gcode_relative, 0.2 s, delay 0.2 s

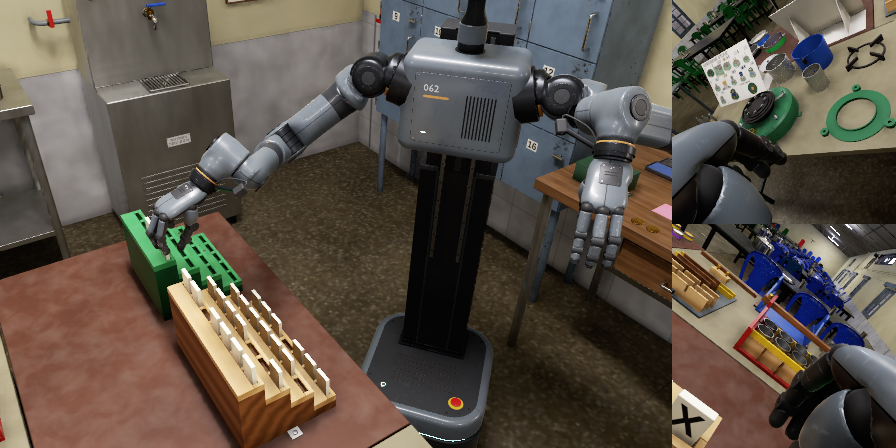R 595 -500 227, 18 -14 -97, 77 -59 22, 17, tips 17 30 123, 25 63 125, 6 64 124, -13 40 67. L 519 277 380, 0 0 -100, -100 0 0, 96, tips 17 13 122, 29 -106 123, 6 -107 125, -18 -107 121. Camera 1431 130 954, -79 -26 -56, -32 95 1

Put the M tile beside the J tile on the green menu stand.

T1 G91 G1 X24.0 Y31.7 Z-0.7 A-0.5 B-0.5 C-0.1 S16.8
